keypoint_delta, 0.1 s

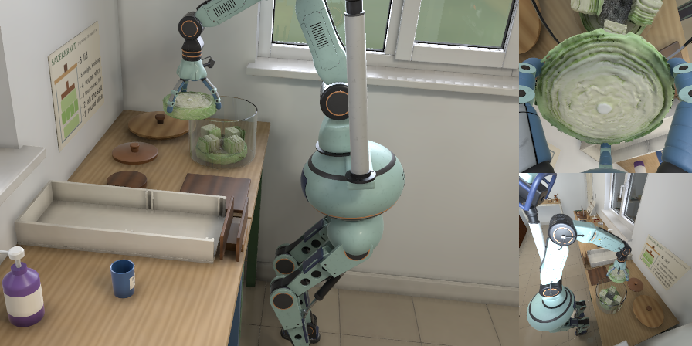R -182 714 1795, -1 100 0, 37 0 -93, 142, tips 0 -89 142, 76 44 142, -82 48 138. Base. Camera 924, 2 47 88, 100 -5 0

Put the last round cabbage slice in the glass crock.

R545498539501500500501500500t500529508i460476508m540474512
